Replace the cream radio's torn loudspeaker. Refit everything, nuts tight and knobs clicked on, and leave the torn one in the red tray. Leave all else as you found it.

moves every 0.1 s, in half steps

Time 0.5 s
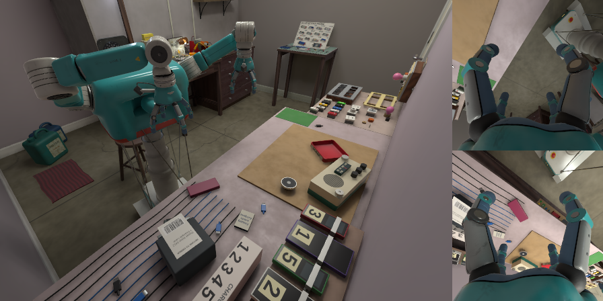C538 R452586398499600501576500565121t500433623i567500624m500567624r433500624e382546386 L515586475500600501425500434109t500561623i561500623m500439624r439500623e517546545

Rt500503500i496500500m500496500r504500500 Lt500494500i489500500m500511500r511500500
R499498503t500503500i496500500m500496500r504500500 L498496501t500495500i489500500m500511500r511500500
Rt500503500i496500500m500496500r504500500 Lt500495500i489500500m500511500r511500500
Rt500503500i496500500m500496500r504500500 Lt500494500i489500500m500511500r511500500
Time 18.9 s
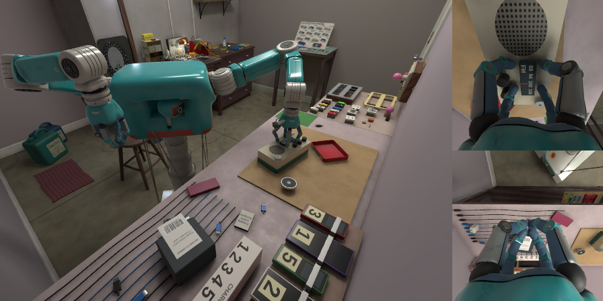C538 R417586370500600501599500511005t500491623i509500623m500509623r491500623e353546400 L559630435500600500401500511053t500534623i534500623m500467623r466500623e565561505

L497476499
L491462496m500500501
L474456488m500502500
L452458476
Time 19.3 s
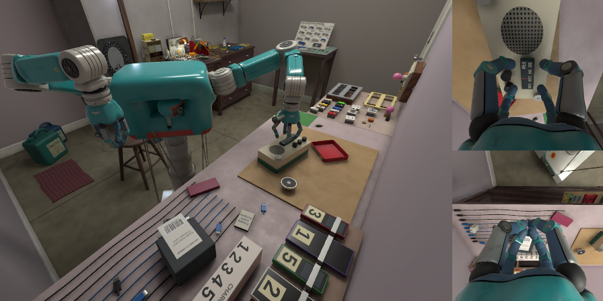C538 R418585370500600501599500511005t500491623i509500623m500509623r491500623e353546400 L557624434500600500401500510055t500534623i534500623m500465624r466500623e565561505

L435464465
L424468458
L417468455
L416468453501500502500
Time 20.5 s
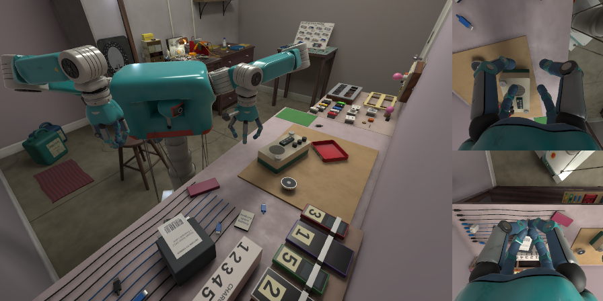C538 R418585370500600501599500511005t500491623i509500623m500509623r491500623e353546400 L513607408500600500401500511054t500534623i534500623m500466623r466500623e562554461

hold
L501498502
hold
hold
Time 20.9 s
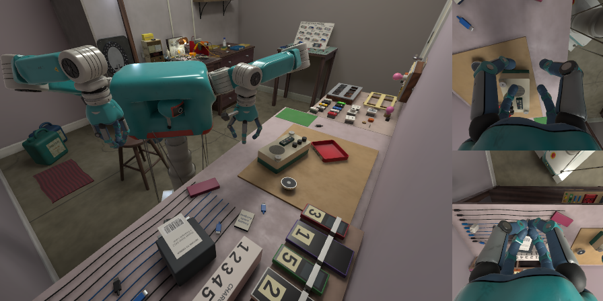C538 R418585370500600501599500511005t500491623i509500623m500509623r491500623e353546400 L513607408500600500401500511054t500534623i534500623m500466623r466500623e562554461

B500500501
B501500510
B503500526
R502498503 L502498503 B505501544
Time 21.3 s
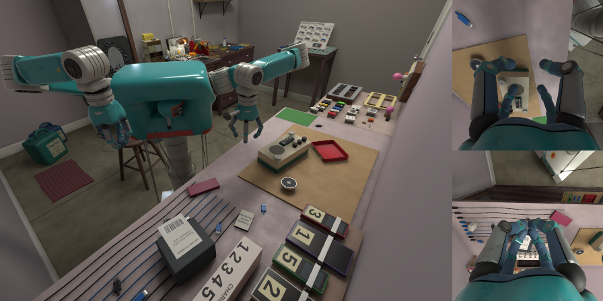C538 R421585369500600501599500514005t500491623i509500623m500509623r491500623e356546397 L515607411500600500400500507054t500534623i534500623m500466623r466500623e562554465

B507502556
B507504560
R502498499 L500498500 B507506558
B507508548
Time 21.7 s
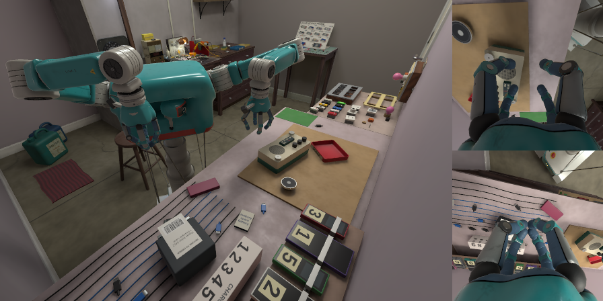C538 R442586368500600501595500532005t500491623i509500623m500509623r491500623e373546383 L527607426500600500401500489054t500534623i534500623m500466623r466500623e563554488

B505510533
B502512514
R494496500 L496496499 B500513506
B501513513
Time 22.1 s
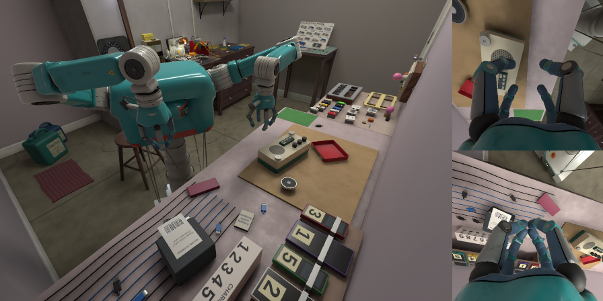C538 R450586367500600501593500538005t500491623i509500623m500509623r491500623e380546378 L530607430500600500402500483054t500534623i534500623m500466623r466500623e563554495

B502513527
R504500501 L504500501 B503514537
B505515545
L500498502 B507517552
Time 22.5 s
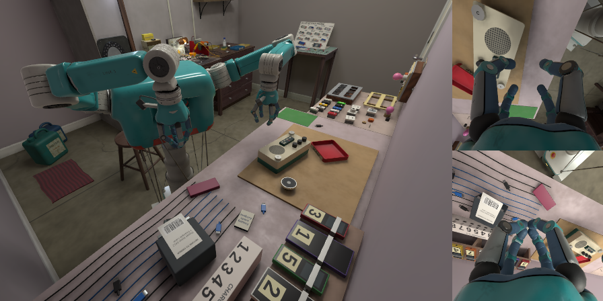C538 R465585369500600501587500550005t500491623i509500623m500509623r491500623e394546371 L537606442500600500405500470054t500534623i534500623m500466623r466500623e561554510

B508519554
R502498500 B509521554
B509524553
B509526553
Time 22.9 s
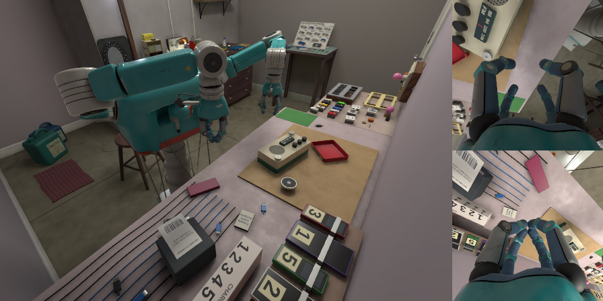C538 R490585375499600501574500568005t500491623i509500623m500509623r491500623e421546361 L544607462500600500414500450054t500534623i534500623m500466623r466500623e552554534

B508529549
B507531544
B505534536
B504536526
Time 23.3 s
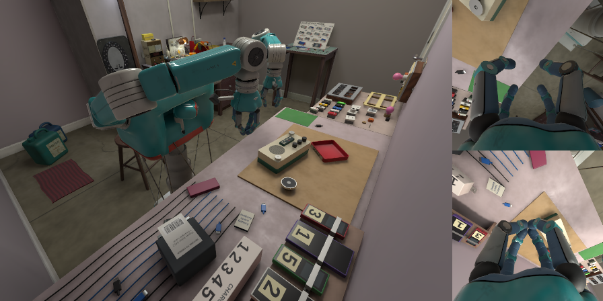C538 R512585385499600500559500581005t500491623i509500623m500509623r491500623e446546357 L547607481500600500425500434054t500534623i534500623m500466623r466500623e541554553

B503538513
R498498499 B501540501
L498496499
hold
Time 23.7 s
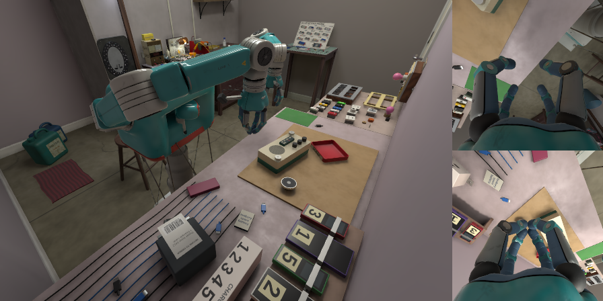C538 R513586384499600501558500581005t500491623i509500623m500509623r491500623e448546357 L548607481500600500426500433054t500534623i534500623m500466623r466500623e541554553

hold
hold
hold
hold
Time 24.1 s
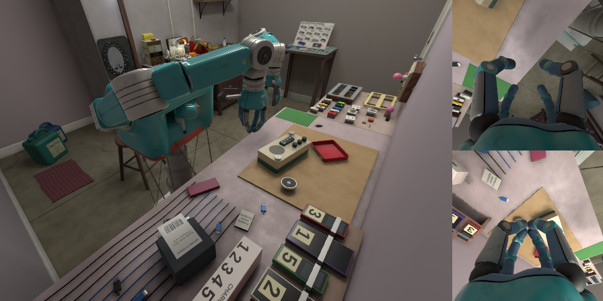C538 R515586387499600500556500583005t500491623i509500623m500509623r491500623e450546358 L547607484500600500428500431054t500534623i534500623m500466623r466500623e538554556

hold
hold
hold
B500500500 E498500
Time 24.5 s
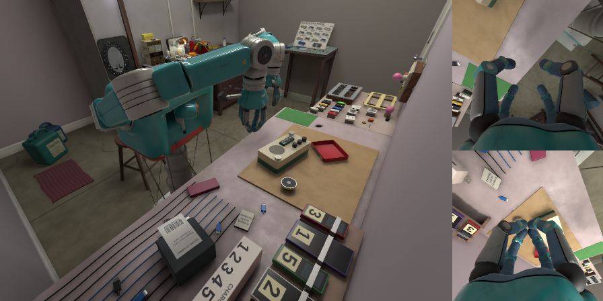C538 R515586387499600500556500583005t500491623i509500623m500509623r491500623e451546358 L547607484500600500428500431054t500534623i534500623m500466623r466500623e538554556

E482500
E453500
R497496495 L499498496500502500500 E421500
R496500491500502500500 L502498492 E400500
